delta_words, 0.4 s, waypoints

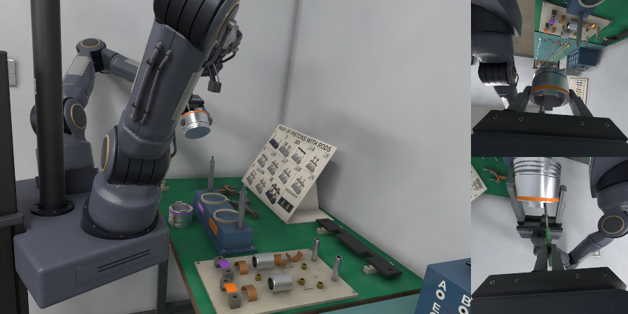R -135 58 956, -45 54 71, -80 10 -59, 7. L -95 154 935, 49 31 -81, 86 0 51, 72. Base. Camera 484, 3 25 97, 100 -10 0

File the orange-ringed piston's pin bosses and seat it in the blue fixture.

R right 10 down 1 away 7 tipnear 1 cw 3 tipleft 3 close 7 L right 0 tipaway 0 close 10 B500500500
